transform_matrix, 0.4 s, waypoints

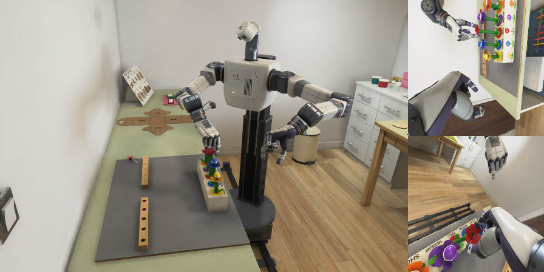R 639 129 211, 1 5 -100, 27 96 5, 28, tips 15 17 124, 15 74 125, 6 45 63, -10 43 56, -22 42 51. L 680 417 276, 70 15 -70, -22 98 -1, 23, tips 15 -21 124, 15 -73 125, 7 -44 74, -10 -40 66, -21 -39 59. Base. Camera 1625 765 806, -75 -52 -41, -57 82 1
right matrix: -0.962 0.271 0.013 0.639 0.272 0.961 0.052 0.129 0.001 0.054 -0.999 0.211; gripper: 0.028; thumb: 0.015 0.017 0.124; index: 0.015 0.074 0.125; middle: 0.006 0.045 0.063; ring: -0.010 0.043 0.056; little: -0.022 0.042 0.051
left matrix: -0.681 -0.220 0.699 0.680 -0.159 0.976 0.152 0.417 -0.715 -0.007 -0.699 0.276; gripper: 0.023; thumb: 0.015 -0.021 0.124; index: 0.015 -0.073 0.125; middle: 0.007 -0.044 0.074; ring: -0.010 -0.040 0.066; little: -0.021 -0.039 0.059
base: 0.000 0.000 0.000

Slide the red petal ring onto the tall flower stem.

right matrix: -0.962 0.271 0.013 0.639 0.272 0.961 0.052 0.129 0.001 0.054 -0.999 0.220; gripper: 0.037; thumb: 0.015 0.011 0.124; index: 0.015 0.081 0.126; middle: 0.006 0.044 0.068; ring: -0.010 0.042 0.058; little: -0.021 0.041 0.052
left matrix: -0.681 -0.220 0.699 0.680 -0.159 0.976 0.152 0.418 -0.715 -0.007 -0.699 0.276; thumb: 0.016 -0.021 0.124; little: -0.022 -0.040 0.059
